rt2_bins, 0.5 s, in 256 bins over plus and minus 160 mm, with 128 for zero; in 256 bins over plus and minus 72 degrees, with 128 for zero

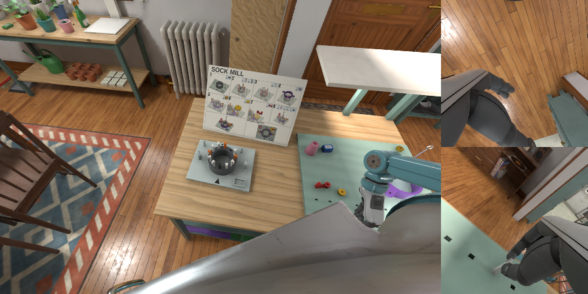R 97 -518 850, -1 0 -100, -85 52 1, 0, tips 15 35 124, 17 57 125, 6 44 67. L -258 381 718, -95 20 -25, -27 -9 96, 96, tips 15 12 123, 21 -106 124, 4 -106 125. Base. Head -21 54. Camera 96 -26 1506, 55 -21 -81, -36 -93 0

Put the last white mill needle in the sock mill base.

0 154 146 176 127 128 112 255 128 128 128 128 128 128 128 128 126 128 128 128 128 128 128 0 128 128 128 128 128 128 128 128 128 128 128 128 128 128
